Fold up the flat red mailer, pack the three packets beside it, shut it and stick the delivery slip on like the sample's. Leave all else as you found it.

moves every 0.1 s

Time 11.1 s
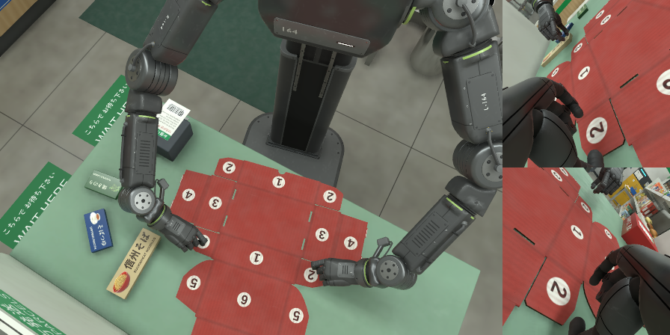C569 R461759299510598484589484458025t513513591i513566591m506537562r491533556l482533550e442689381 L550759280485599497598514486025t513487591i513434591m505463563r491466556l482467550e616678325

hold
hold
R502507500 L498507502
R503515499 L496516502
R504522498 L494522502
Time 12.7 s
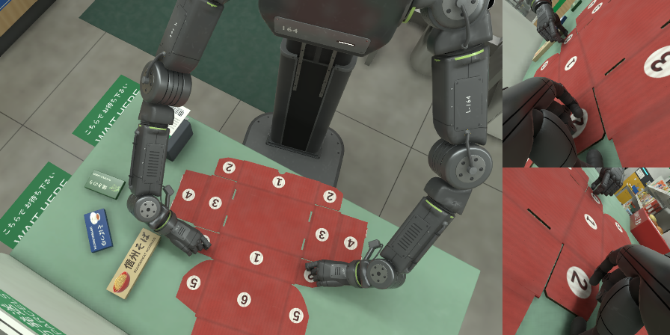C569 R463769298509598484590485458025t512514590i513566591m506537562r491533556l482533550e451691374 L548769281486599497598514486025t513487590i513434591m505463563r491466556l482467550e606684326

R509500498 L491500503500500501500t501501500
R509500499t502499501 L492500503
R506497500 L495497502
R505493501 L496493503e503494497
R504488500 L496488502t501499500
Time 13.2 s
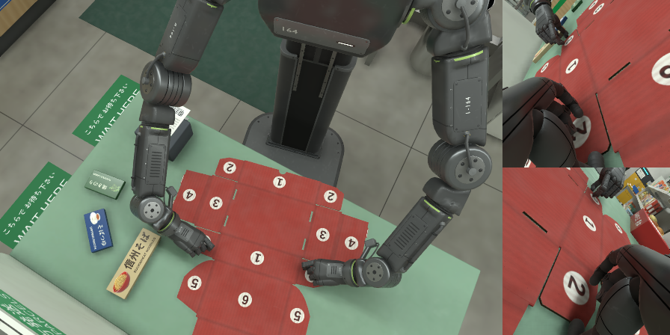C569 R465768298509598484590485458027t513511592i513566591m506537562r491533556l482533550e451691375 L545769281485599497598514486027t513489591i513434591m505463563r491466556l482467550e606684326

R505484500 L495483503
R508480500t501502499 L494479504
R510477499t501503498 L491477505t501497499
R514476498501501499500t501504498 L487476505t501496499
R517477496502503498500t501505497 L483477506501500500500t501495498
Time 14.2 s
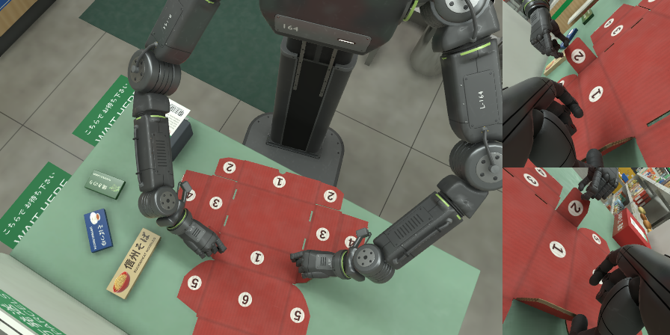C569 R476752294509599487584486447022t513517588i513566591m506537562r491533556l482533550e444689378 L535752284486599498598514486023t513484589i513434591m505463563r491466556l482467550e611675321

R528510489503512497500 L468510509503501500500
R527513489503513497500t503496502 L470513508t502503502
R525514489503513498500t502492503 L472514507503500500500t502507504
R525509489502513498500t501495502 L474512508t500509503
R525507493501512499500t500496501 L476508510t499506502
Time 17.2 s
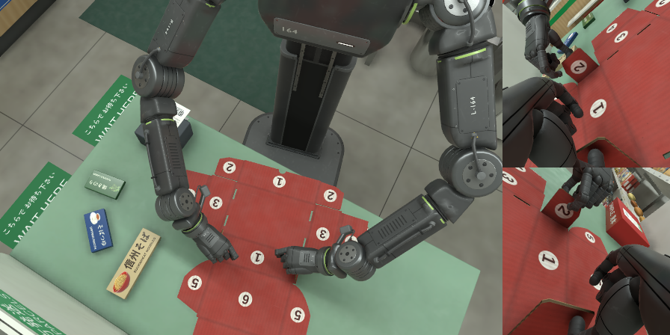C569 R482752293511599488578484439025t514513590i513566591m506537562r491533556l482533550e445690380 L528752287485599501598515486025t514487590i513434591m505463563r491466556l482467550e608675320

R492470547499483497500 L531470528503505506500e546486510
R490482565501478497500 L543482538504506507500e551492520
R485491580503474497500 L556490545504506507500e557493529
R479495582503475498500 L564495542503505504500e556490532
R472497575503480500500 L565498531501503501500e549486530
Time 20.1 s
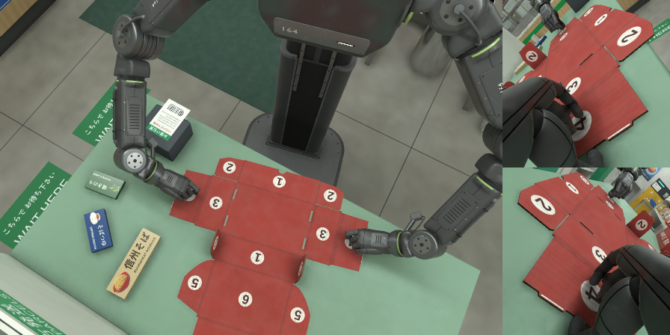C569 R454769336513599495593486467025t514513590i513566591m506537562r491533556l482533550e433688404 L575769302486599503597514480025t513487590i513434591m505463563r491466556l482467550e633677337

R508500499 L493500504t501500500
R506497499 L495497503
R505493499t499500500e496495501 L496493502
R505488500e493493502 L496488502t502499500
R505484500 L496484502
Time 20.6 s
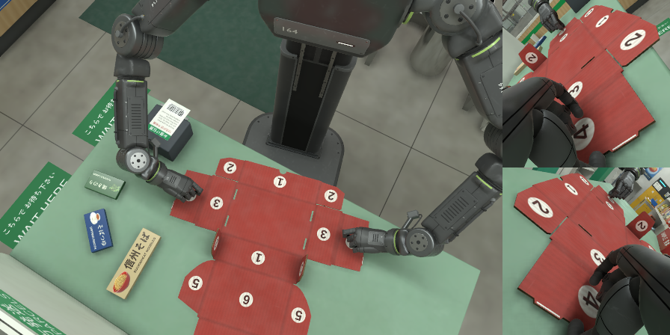C569 R456768335513599496593487467028t513511591i513566591m506537562r491533556l482533550e432687404 L573768303487599503597514480028t514489591i513434591m505463563r491466556l482467550e633677337

R507480499 L493480503
R510479498t500503499 L491478504t499496499
R514477497t500504498 L487477505e506486494
R517478496t500505498 L483477506t499494498
R521479495t501506498 L479478507t499493497
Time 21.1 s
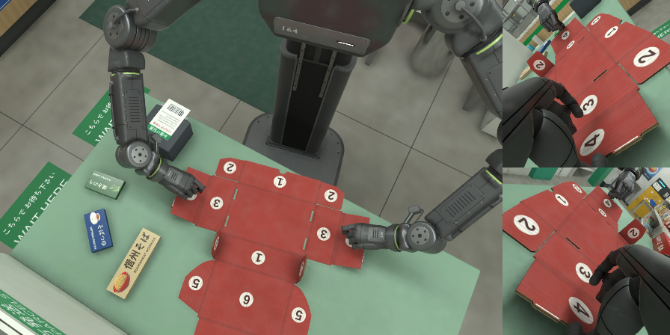C569 R458759335512599495593487467029t513509591i513566591m506537562r491533556l482533550e428684406 L570759303487599502597513480030t515491592i513434591m505463563r491466556l482467550e637671335

R525482494t500507498 L475481508
R529486493499500498500t501507497 L472487509t498492497
R531492493499500497500t501507498 L470492509501501503500
R531500493499500494500t501506498 L470499509502501505500t499495498
R529505492498500492500 L471505508502500507500t499498500
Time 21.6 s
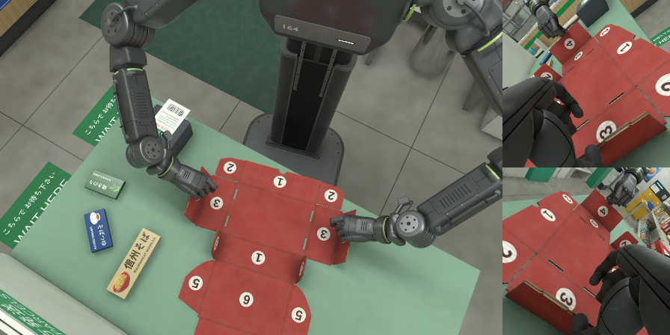C569 R468752332513599494593485467021t513518588i513566591m506537562r491533556l482533550e428683406 L561752307486599503597515480020t514482588i513434591m505463563r491466556l482467550e636669333

R526509493498500492500t502499501 L474508507502500508500t500501501
R521511494498500492500t502496502 L478510506502500508500t499505502
R513509497t502492503 Lt499509503
R503501500499500498500t500494502 L497501501501500502500t500506502
R490495506501500504500t499496502 L512495499499500497500
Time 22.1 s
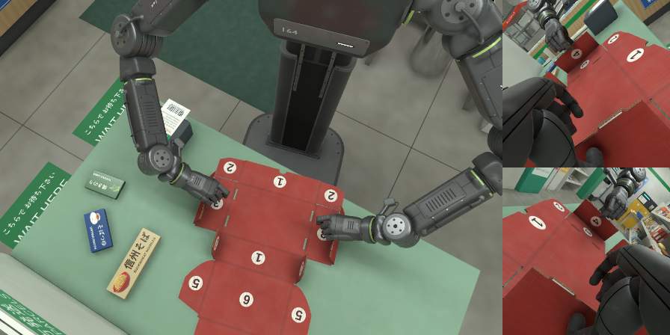C569 R476755329522597492592477467024t515514590i513566591m506537562r491533556l482533550e432688405 L553755308478597505595523481025t513486590i513434591m505463563r491466556l482467550e633674334

R478494509502500507500t499497501 L524494496498500493500t501502501e509483496
R469498510503500508500 L532498493498500492500
R467502511t499499500 L534502492499500494500t502501500
R477494517502500503500 L529493503499500497500t501500500
R491484524502501501500t499501500e484480518 L521482520499501500500t500499500
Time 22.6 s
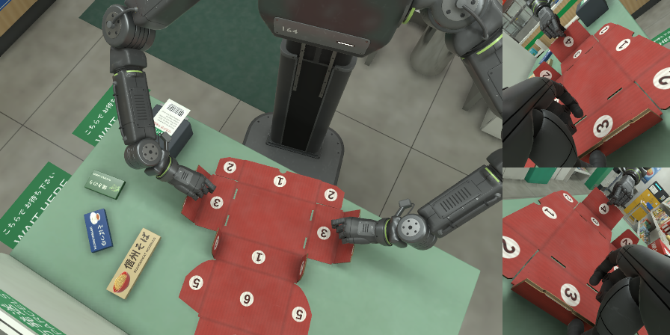C569 R465754334514599495593485467027t513511591i513566591m506537562r491533556l482533550e427683407 L564754306485599503597515480027t515489591i513434591m505463563r491466556l482467550e638669334

R511481534501502498500 L511481543499501502500t499499500
R527488541501504496500 L502489561500500503500t499499500
R536499540501506497500t500501500 L495499567500498502500t499499500
R537509533500507499500 L490507562501495500500e507498508
R527528521499506501500 L491526543501494498500e495510501
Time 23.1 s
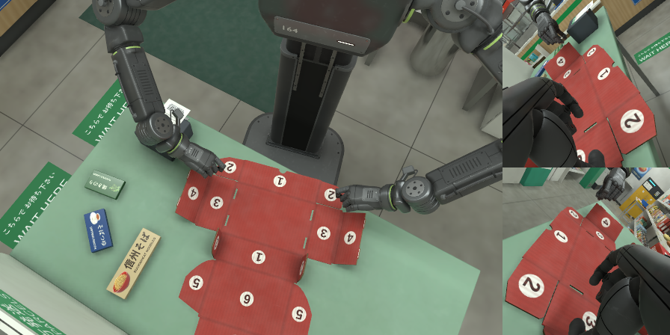C569 R474750348516599496591484461026t513513591i513566591m506537562r491533556l482533550e423677418 L565750327484599502597516482026t514487591i513434591m505463563r491466556l482467550e646663341

R515543510499504503500 L494543523501494498500e485524499
R506539504499503503500 L498540509501496498500e486524500
L500525503
hold
hold
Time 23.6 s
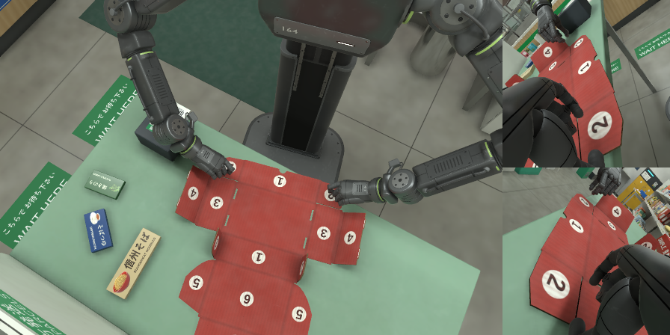C569 R477762350513599494589486457026t513513591i513566591m506537562r491533556l482533550e428683419 L564762333486599502598514487026t514487591i513434591m505463563r491466556l482467550e642670341

hold
hold
R501508500 L499507501
R502515500500499500500 L499515502
R504520500 L499519503
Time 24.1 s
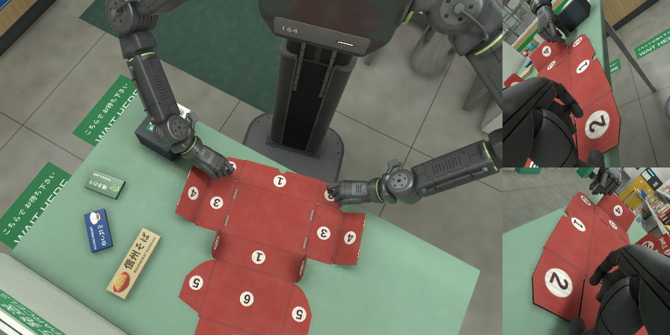C569 R478764350513599494589486457026t513513591i513566591m506537562r491533556l482533550e429684418 L564764333486599503598514487026t514487591i513434591m505463563r491466556l482467550e642672342

R505518500 L499518503
R507512500 L496512504
R508506499 L494505504
R508502498 L492500503
R508501498t501500500 L493499502
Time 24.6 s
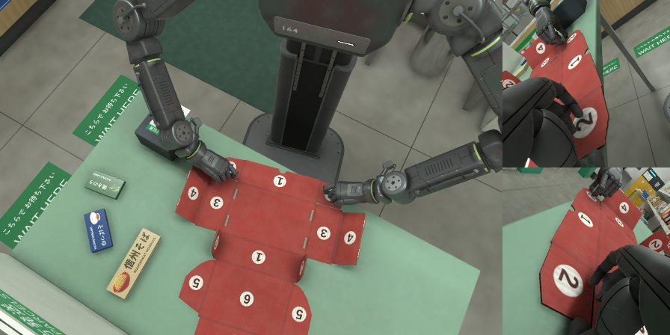C569 R480769350512599494590486458026t512513590i513566591m506537562r491533556l482533550e432687417 L562769334486599502598514487026t514487591i513434591m505463563r491466556l482467550e639676342

R506497499 L495496501
R505493500t501501500 L496493502
R505488500 L496488502
R505484500 L496484502
R508481500t501504499 L494481503t500496498
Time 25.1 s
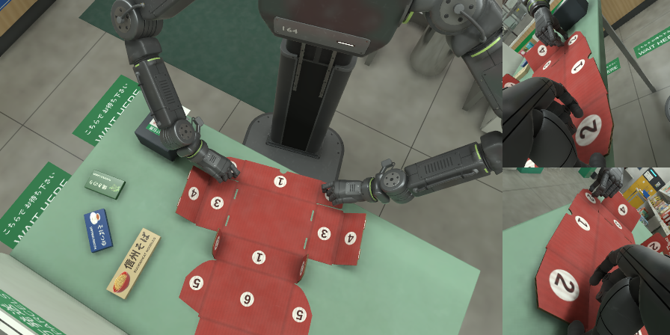C569 R481766349512599494590486458028t512510592i513566591m506537562r491533556l482533550e430686417 L560766334486599502598514487029t513490592i513434591m505463563r491466556l482467550e639673340

R510479499t502504498 L491479504e497481481
R514477497500501499500t502505498 L487477505t500495497e493481478
R517477496500503499500 L483477505t500494497e493485482
R522480494500506499500t503506497 L478480507e495497493
R525485493500509499500t503507497 L474484508t500494498e496509502
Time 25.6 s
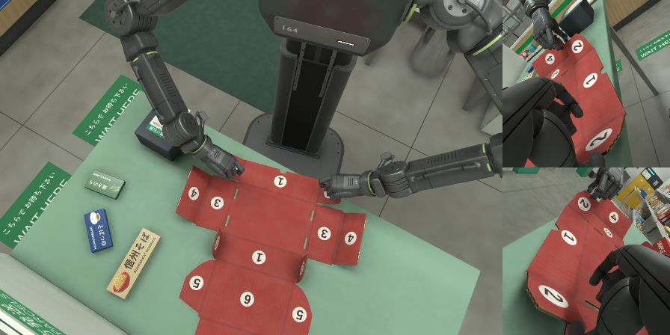C569 R485757348511599494589487456028t513511591i513566591m506537562r491533556l482533550e428683417 L557757335487599502598513487028t514489590i513434591m505463563r491466556l482467550e639666334

R528491491500511499500t504507498 L471491509t500494498e494518506
R530498491499512498500 L470498509t500494498e490523506
R530505490500513498500 L469505509e486526505
R529510489500513498500t504499501 L469510508t501500500e483527504
R527512489500513499500t504495503 L471512507t502504502e482526504
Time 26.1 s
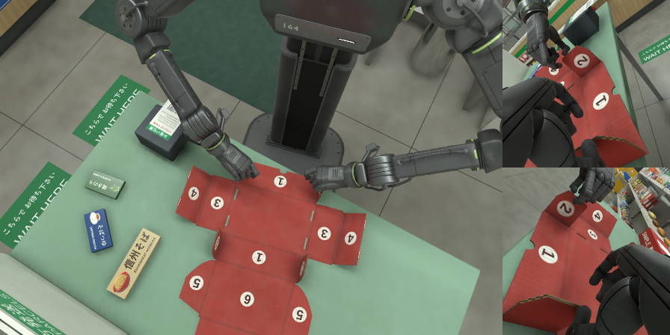C569 R496753345511599492580487442014t515524586i513566591m506537562r491533556l482533550e433689418 L546753339487599502598513487017t514479587i513434591m505463563r491466556l482467550e636673337

R525513489500513499500t501491504 L471511507t501507503e481524503
R525507490499513499500t499494502 L473507508t501505502e482520504
R524508494499513500500t498495501 L475508510t500504502e481520504
R522512495499512500500t498496501 L478512509t500503501e481519504
R518515494499511500500 L481515507e482517503
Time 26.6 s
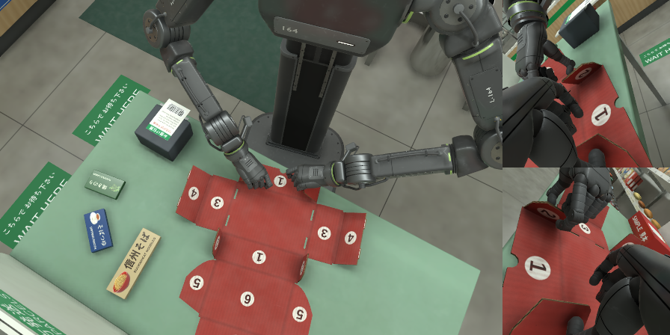C569 R506758341510599490569486429027t515512590i513566591m506537562r491533556l482533550e447699421 L535758342486599502598514487026t515488590i513434591m505463563r491466556l482467550e628683338

R515517495500508500500t499499500 L484517504e483515502
R512517496 L488517503t501500500e485513502
R509516498 L491516503t501500500e488510502
R507514499t501501500 L494514503e490508502
R504510500 L496510502t501499500e493505501
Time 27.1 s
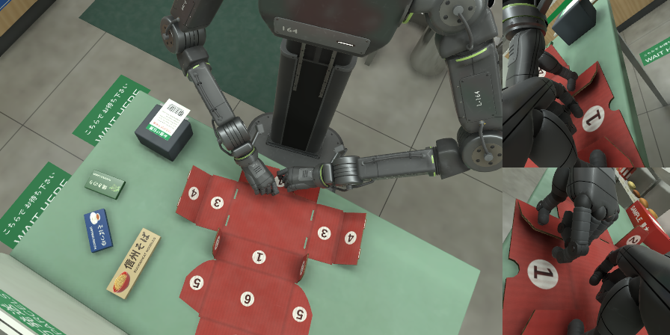C569 R511765339509599490563486424028t514511591i513566591m506537562r491533556l482533550e455704422 L530765343486599502598514487027t515488591i513434591m505463563r491466556l482467550e622688338

Rt502501500 L498506502e496503501
Rt502501500 L500503501e498501500
R500500501 L501500501e501499500
R496491502t502501500 L505490499e507495499
R490480503 L511480498e515489498
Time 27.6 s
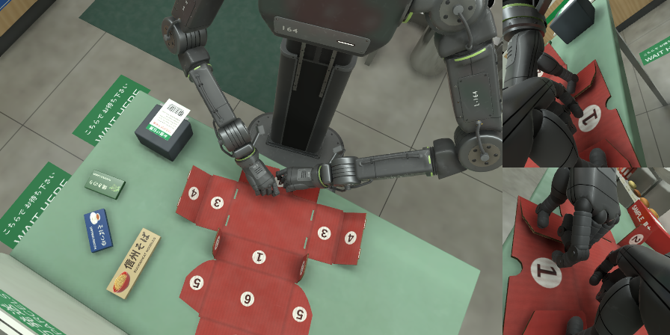C569 R511766339509599490564486424026t516513590i513566591m506537562r491533556l482533550e456704421 L529765343486599502598514487026t516487590i513434591m505463563r491466556l482467550e622688339

R481472506 L520472495t499500500e524480497
R473471509 L528472494e528474495
R467478511t499500500 L533477492e528470494
R465483510t497500500 L535483491500501499500t498500500e525468492
R473478505 L527478490502506497500
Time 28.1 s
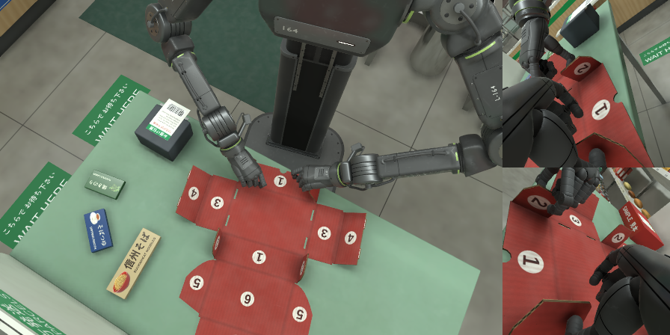C569 R500756342509599489563486424026t515513590i513566591m506537562r491533556l482533550e445697425 L540756340486599502598514487026t515487590i513434591m505463563r491466556l482467550e632678337

R486470499 L519468489504511495500
R505472488 L516462483504509499500
R521480479 L518462475502503505500
R534489473 L523468466500498509500
R539494473 L524474461498496509500
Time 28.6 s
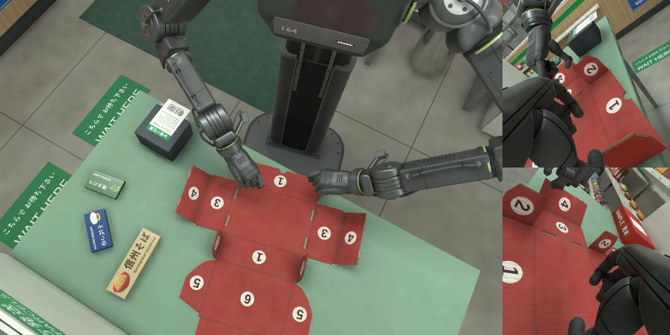C569 R502747337509599490563486424025t513513590i513566591m506537562r491533556l482533550e445698421 L548742332485599506597516480026t514487590i513434591m505463563r491466556l482467550e638662331

R530496480 L519483469
L510491482499498503500
hold
hold
hold
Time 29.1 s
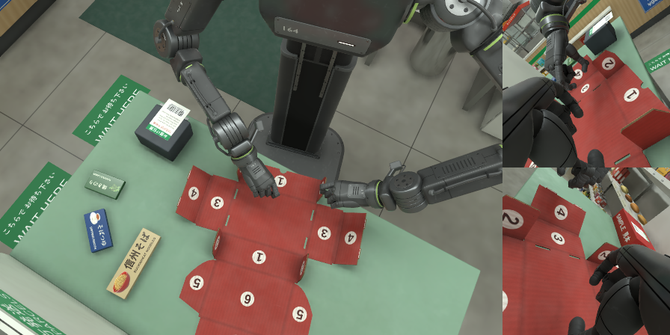C569 R509746331509599490563486424025t513513590i513566591m506537562r491533556l482533550e451702416 L553738324480598504596521483026t514487590i513434591m505463563r491466556l482467550e643660334

hold
R500500501
L500500501
R499501501
hold
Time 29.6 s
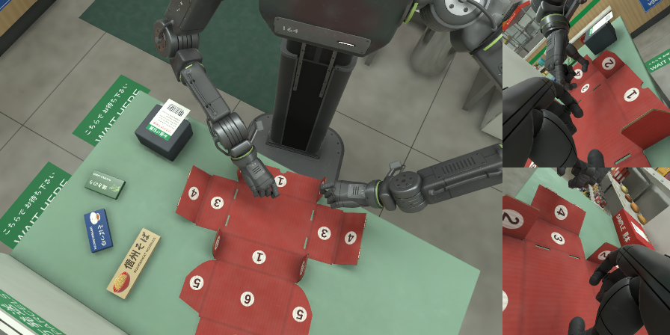C569 R509746331509599489563486424025t513513590i513566591m506537562r491533556l482533550e451702416 L553738324480598504596521483026t514487590i513434591m505463563r491466556l482467550e643660334

L500500502
hold
L500500501
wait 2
Lt500500501i500499501
Lt500503507i500494508m500499510r500501504l501501501
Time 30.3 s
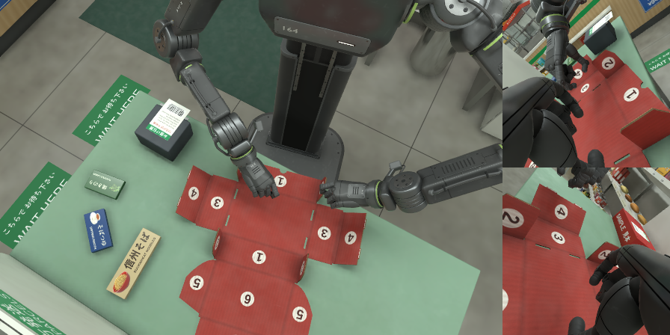C569 R509746331509599489563486424025t513513590i513566591m506537562r491533556l482533550e451702416 L553738324480598504596521483026t513487591i513433592m505463563r491467556l482467550e643660334

Lt501511512i501486513m499492527r500499521l502504511
Lt500519512i502482511m498468539r498477542l499493531
Lt501519506i504487505m499450531r497448541l494465539
Lt499513501m499456515r497449524l493445523
Li502497499m500478502r500470505l495453504
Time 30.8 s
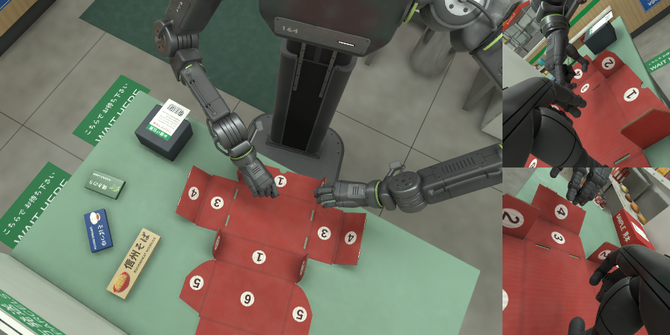C569 R509746331509599489563486424025t513513590i513566591m506537562r491533556l482533550e451702416 L553738324480598504596521483080t514510604i517413605m503415606r488419604l477427591e643660334

Lm500491499r501486498l499478495
Lr501493498l501493497
Rt500499501i500502501m500500501 Li501497499l500496498
Rt500492507i500512504m499503510r500499504 Ll500498499
Rt500479511i501528504m498521529r499508525l501499512 Lr500499500l500499499
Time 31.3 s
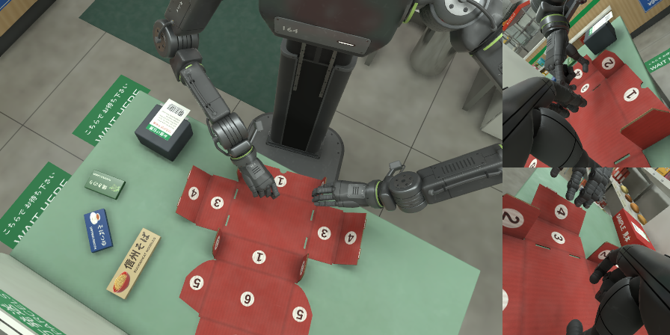C569 R509746331509599489563486424034t514509595i513573595m505538569r491533558l482533551e451702416 L553738324480598504596521483080t513510603i518413605m503410605r489410602l477413586e643660334

Rt500468505i503536499m498555532r497539541l497517534
Rt499464491i505530494m499567517r498567530l493553532
Rt498475488i504517494m500550501r499568507l491571507 Ll500501501
Rt499487490m500523494l495552489
Rm500510495l499525483 Ll500500501
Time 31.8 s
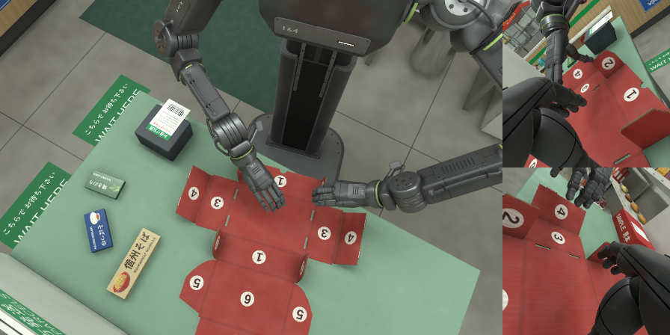C569 R509746331509599489563486424080t512470590i518609590m503606593r489607591l474599576e451702416 L553738324480598504596521483080t513511603i518412605m503410605r489410602l477413586e643660334

Rm500505497r500506496l500508491 Ll500499499
R503502495501495503500t500506506i500494505m500496504r500495504l502498502 L502500499499499501500t499490501i500506500m500506500r500506500l500503501
R510505484504486508500t500510509i500490508m500491507r500495504l501497503 L508500493498497503500t499484501i500511500m500512500r500511500l500506503
R513508478505481511500t500507507i500499501m500499500r500495504l501497504 L513501487497495506500t500485501i500512500m500512500r500512500l500510504
R513511478504482511500t500508504i500496502m500499500r500496503l501497504 L518501482496492509500t500488500i500512500m500512500r500512500l500512503
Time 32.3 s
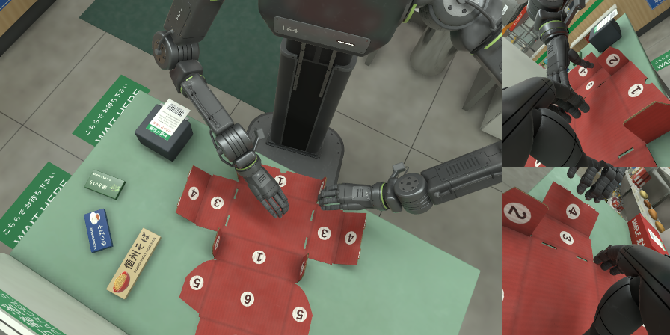C569 R512748327502600494574495433080t512477597i518604595m503605595r489604593l475601575e452702407 L555738321476597501596524486060t513495605i518424605m503422605r490421602l477424591e644660337

R508517486503488508500t500499498i500496502m500496503r500496503l501498502 L522502479497491511500t500488500i500513500m500512500r500512500l500513501
R504524494502493505500t500499499m500496504l501497503 L524501477500490513500t500487500i500513500m500512500r500512500l499509499
R501530499503496502500t500499499m500496503 L525501476505493514500t500489500i500512500m500512500r500512500
R500535500504497501500i500499501 L525501474510497515500t500497500i500505500m500511500r500511500l499502499
R499533500505498500500t500501501l500499501 L524502474513501514500t500497500i500504500m500505500r500505500l500504500e492521504
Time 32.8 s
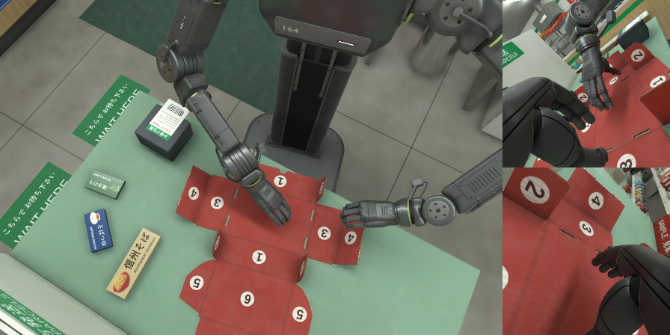C569 R513760324496600499581502441080t512478596i518599598m503600599r489601596l477597578e455703398 L565739311458591503591542496029t513482605i518440605m503440605r490440602l476437591e648664345

R500527500504498499500m500499501 L523502475514506511500t500500499i500501500m500499500r500504500e486522498
R499518500 L521502480511509507500t501491498i500505499m500501499e485518495
R499509501t500501501i500499501 L519501486505511501500t500499500i500501500m500502500
Rt500509504i500494503m500496501 L517506491499510498500t500494499i500503499
Rt501500500i500501500m500501500 L516514495493509496500t501485496i500508498m500505499
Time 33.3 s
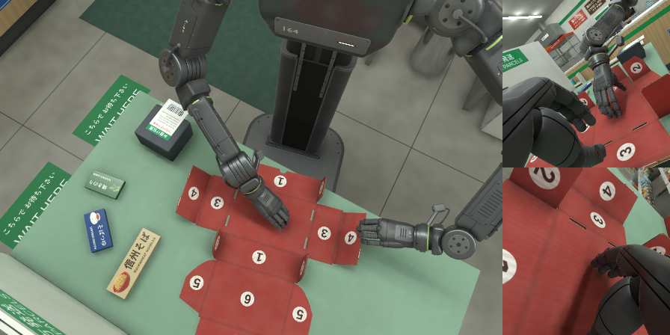C569 R513766324497600502582503442080t512483599i518596600m503598600r489601596l476597579e457703396 L573741304454587518587548490020t513476604i518444605m503442605r490442602l477440592e643671343

Rt500499499i500502499m500501500 L514523497490507497500t500499500i500501500m500501500
Rt500496498 L512529499490505499500t500506501i500496501
L506530500493503500500t499507502i500496501r500502500l500502500
L500526501496502501500t500497500i500501500m500501500
R500501501 L493521503t500499500i500501500m500501500
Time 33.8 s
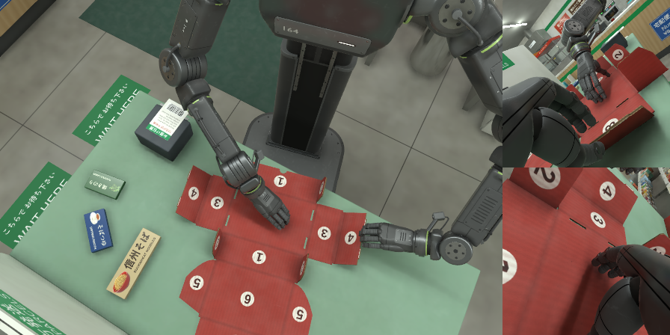C569 R513766324497600502582503442080t513480598i518599598m503600600r489601596l476597579e457703396 L577752303455588511586547480017t513474604i518445605m503443605r490444602l477442592e639677343

R500504501 L487517505499500501500t501491498i500505499m500503499
R500508501 L485514505t500504501i500499501m500501500
R500511501 L485511505
R499514502 L488507504t499501502i500502501m500503501r500505500l500505500
R499517502 L492503503i500505500m500504501
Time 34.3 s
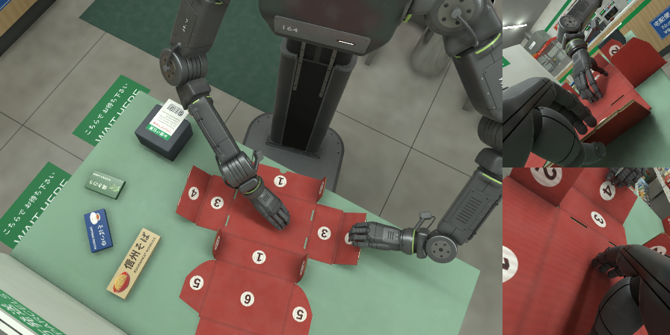C569 R513767324499600499582500442080t513480598i518599598m504600597r489601596l476597579e457704396 L571757305454588511586547480016t513475605i518447606m503446605r490447602l477444592e634681343

R499517501 Lt500495500i500506500m500505500r500505500l500505500
L498500500t500494500i500506500m500506500r500505500l500505500
Rt500504502i500497501m499503500 L499499499t500494500i500506500m500506500r500505500l500505500
Rt500510504i500495502m499502501 Lt500494500i500507500m500505500r500505500l500505500
Rt500516506i500492503m500500501 Lt500500499m500506499r500505500l501505500
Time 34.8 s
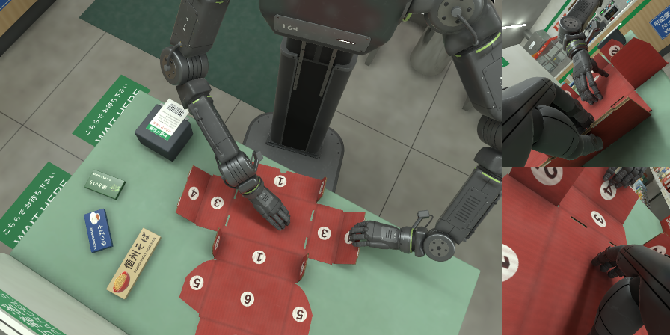C569 R513768324500600499581499442080t512479597i518599598m504599596r489601596l476597579e457704396 L571757305454588511586547480001t513468605i518455606m503454606r490454602l476452592e634682343

Rt501523508i500488505m500498503 Lt500492497i499504498m500502499r500507500l501507500
Rt501526508i500486505m500497503 Lt502481492i499509496m500503498
Rt501528508 Lt504470486i499512494m500504497r501504498
Lt504469484i499513493m500506497r501506497
Ri500486505 Li498514493r501507497l500501499
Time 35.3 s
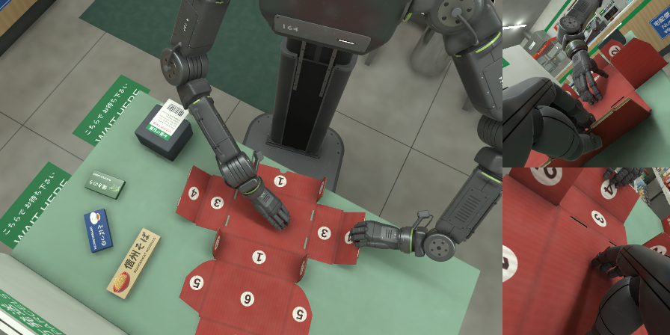C569 R513768323499600499581501442080t512482599i518599598m504599596r489601596l476597579e458704396 L571756305454588510586547479000t513467604i518457605m503456605r489456603l477457592e634682343

R499515502 Lr501506497l500502499
Lr502507497
Ll501501500
hold
hold
Rt501522506i500487505
L499501497
Rt501521505i500488504
Rt501520505m499498502 L499501496
Rt501519505i500489504m500499502
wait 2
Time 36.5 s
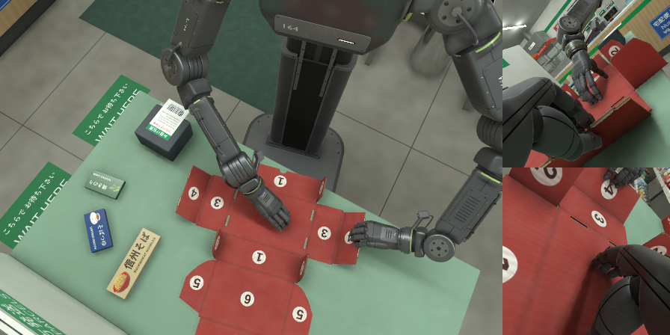C569 R514767323498600499581501442080t512483599i517598598m504599596r489601596l476597579e458704396 L571757305454588511586547479000t513467604i518457605m503456605r490456603l477458592e634682343

L498494497t504468482i498515492m501506497r501507496l500502499
L495488498500500498500t504466480i498516491m501507496r501508496
L492479499500500496500i498517491e514482497
L488473500499499494500i498516492r501507496e517477495
L482468501499499492500t505465479m501506497
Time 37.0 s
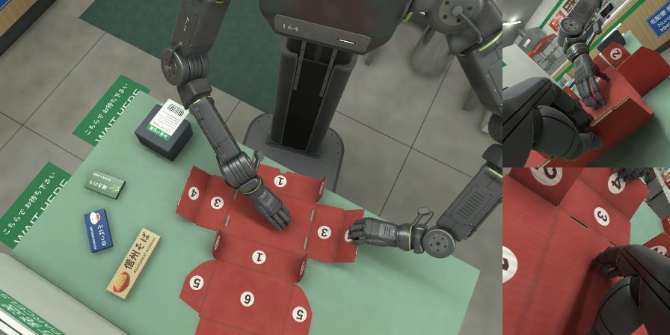C569 R514767323498600499581501442080t512483599i517598598m504599596r489601596l476597579e458704396 L568750306459591510588543478000t513467604i518457605m503456604r490457602l477457592e637677342

L476467503498499489500
L468468506497499486500
L462470507497499484500
L457473509496499484500
L453478510497499485500
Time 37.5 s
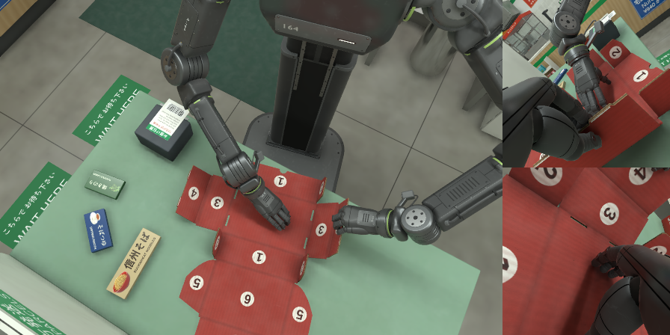C569 R514767323498600499581501442080t512483599i517598598m504599596r489601596l476597579e458704396 L556738309479598505595522476000t513467604i518457605m503456605r490456602l477455592e640668337

L451485510497499488500
L452491510498498491500t503473486i498512494m501504498r501506497l500504499e473498474
L466495506t501490496i499504498m500502499r500502499l500502499
L483497502t500501500i499499500m500499500r500500499l500501499
L497498498i497498500r500499500l499500500
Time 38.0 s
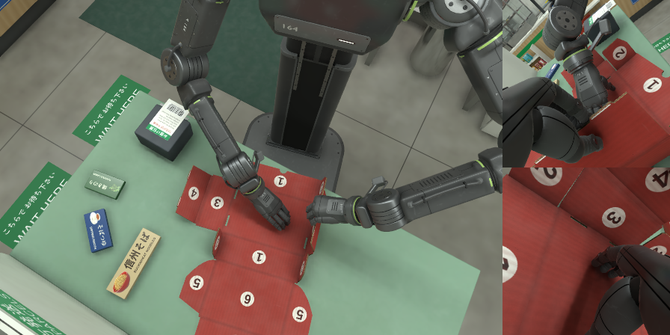C569 R514767323498600499581501442080t512483599i518598598m504599596r489601596l476597579e458704396 L542735313489599503597511477001t513470605i519457605m503456605r489455602l478452593e632666328

L505496497i499499500l499501500
L511490505500500501500t499498499i500499500m500499500r500499500l500500499
L515484516499500500500t499501499i500496500m500495500r500496500l500497499
L517487529499501499500t500507499i500489500m500490500r500490500l499490499
L516498538500502498500t500512499i500487500m500488500r500487500l500490500
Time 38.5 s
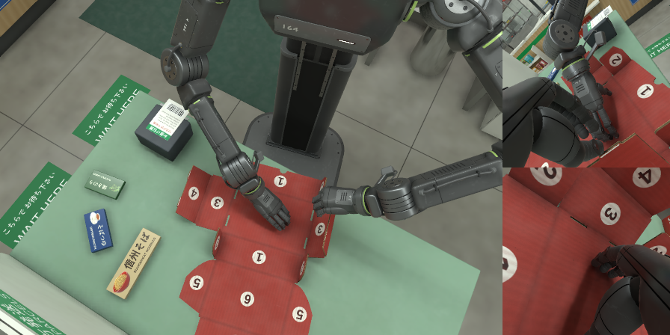C569 R514767323499600500581501442080t512483599i518598598m504599596r489601596l476597579e458704396 L547730318490599501597511477013t512475604i518449605m503448605r489448603l477446592e638663331

L512523542500503497500t500509500
L507544540500503496500t500501500i499498500m500498500r500498499
L502549529t500497500
L500543515
L499533505r500501500
